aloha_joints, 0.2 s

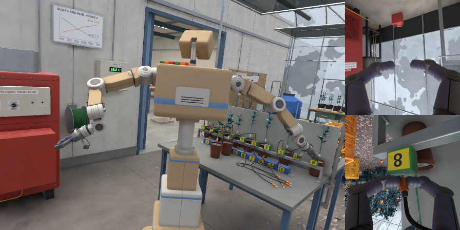R joints 2 73 -108 39 17 -22 97, 34 -904 140, 18 -79 -59, 98 18 6, 5, tips 0 -10 126, 0 12 129. L joints -47 67 -101 88 70 -74 78, -277 683 210, -18 84 -51, -98 -21 0, 25, tips 0 21 130, 0 -20 131. Torso joints 679. Base. Camera -1376 177 625, 98 -6 -18, -4 -100 9
[-0.819, 1.174, -1.758, 1.544, 1.227, -1.290, 1.360, 0.20, 0.000, 0.021, 0.130, 0.000, -0.020, 0.131, 0.028, 1.272, -1.892, 0.682, 0.288, -0.382, 1.686, 0.04, 0.000, -0.010, 0.126, 0.000, 0.012, 0.129, 0.679, 0.000, 0.000, 0.000]

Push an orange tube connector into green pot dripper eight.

[-0.817, 1.172, -1.767, 1.546, 1.246, -1.294, 1.347, 0.20, 0.000, 0.021, 0.131, 0.000, -0.021, 0.131, 0.019, 1.238, -1.889, 0.629, 0.279, -0.353, 1.704, 0.00, 0.000, 0.010, 0.113, 0.000, -0.022, 0.102, 0.679, 0.000, 0.000, 0.000]
